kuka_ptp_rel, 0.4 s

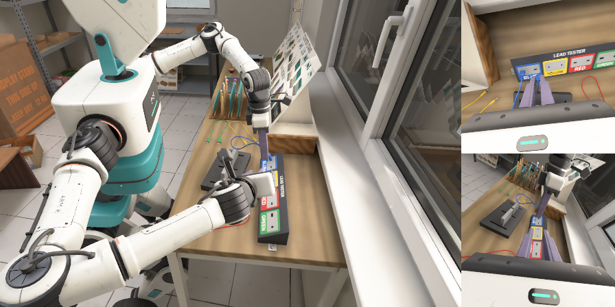R joints 104 86 -106 118 -40 44 -82, 440 -194 162, 32 82 -47, 93 -17 33, 25. L joints 113 8 -107 84 -72 73 62, 493 -27 99, 14 -7 -99, -18 -98 4, 11. Torso joints 224. Base. Camera 337 -744 657, 4 79 -61, 100 -6 0

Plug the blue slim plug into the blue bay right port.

R: PTP_REL {A1 0.24, A2 0.80, A3 0.53, A4 -0.28, A5 0.26, A6 1.30, A7 -0.11}
L: PTP_REL {A1 -1.28, A2 -1.90, A3 -1.78, A4 -1.43, A5 -1.87, A6 -0.58, A7 1.30}
L: GRIP(0.0)
